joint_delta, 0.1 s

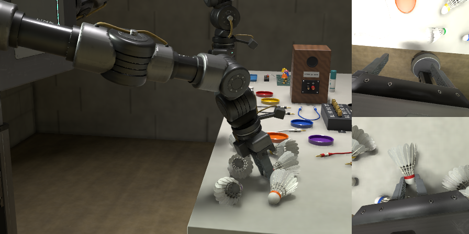R joints 73 -19 -87 26 -51 -16 88, 665 133 836, 35 27 -90, 62 -78 0, 25. L joints -51 137 28 109 -50 16 147, 486 406 984, 0 0 -100, 0 -100 0, 110. Torso joints 759. Base. Camera 813 -1036 1284, -30 92 -26, 95 31 0

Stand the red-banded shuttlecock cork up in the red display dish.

R519519518551470478527498 L500500500501500500501500
